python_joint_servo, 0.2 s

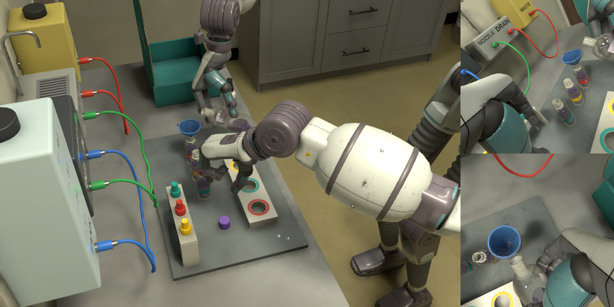R joints 84 50 -82 109 72 -72 115, 634 -108 127, -24 65 -72, 52 -54 -66, 46, tips 22 24 153, 30 90 155, 6 90 155. L joints 59 46 -50 108 54 -57 8, 706 132 139, 8 -6 -99, -76 64 -10, 24, tips 21 -27 153, 22 -89 154, 8 -54 93. Torso joints 517. Base. Camera 890 853 901, -20 -71 -67, -96 29 -2
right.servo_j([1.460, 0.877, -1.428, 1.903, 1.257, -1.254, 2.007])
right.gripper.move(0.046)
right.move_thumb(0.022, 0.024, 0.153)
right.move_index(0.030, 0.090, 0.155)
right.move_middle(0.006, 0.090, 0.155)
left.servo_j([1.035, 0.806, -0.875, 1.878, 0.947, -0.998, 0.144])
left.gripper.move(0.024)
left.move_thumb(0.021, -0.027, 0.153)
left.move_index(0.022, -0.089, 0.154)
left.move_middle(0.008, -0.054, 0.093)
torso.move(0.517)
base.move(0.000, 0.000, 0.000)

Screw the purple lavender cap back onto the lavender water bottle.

right.servo_j([1.398, 0.958, -1.430, 2.031, 1.016, -1.126, 2.103])
right.gripper.move(0.031)
right.move_thumb(0.025, 0.058, 0.144)
right.move_index(0.029, 0.068, 0.149)
right.move_middle(0.007, 0.078, 0.152)
left.servo_j([1.058, 0.795, -0.905, 1.804, 1.004, -1.049, 0.073])
left.move_index(0.021, -0.089, 0.154)
